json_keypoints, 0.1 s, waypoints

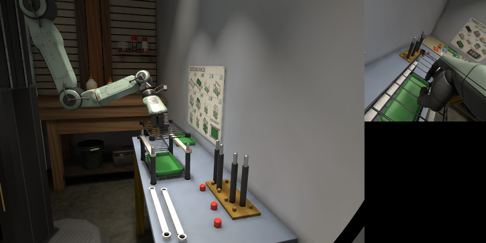R 615 2 188, 13 7 -99, 49 -87 0, 13, tips 23 33 129, 23 77 131, 8 54 76, -13 51 67. Base. Camera 803 -1016 476, -9 97 -23, 99 10 2
{"arm": {"points": [600.1, -6.6, 306.5, 607.0, 16.5, 187.7, 623.2, -12.5, 187.7], "thumb": [22.7, 33.3, 129.3], "index": [23.5, 76.9, 130.9], "middle": [7.8, 54.4, 76.2], "ring": [-13.4, 51.4, 67.4]}, "base": [0.0, 0.0, 0.000]}

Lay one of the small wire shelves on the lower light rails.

{"arm": {"points": [600.0, -6.6, 286.5, 610.2, 10.7, 167.7, 620.0, -6.8, 167.7], "thumb": [22.5, 40.3, 126.0], "index": [25.4, 67.9, 126.9], "middle": [7.8, 54.4, 76.1], "ring": [-13.4, 51.5, 68.2]}, "base": [0.5, 0.0, 0.000]}
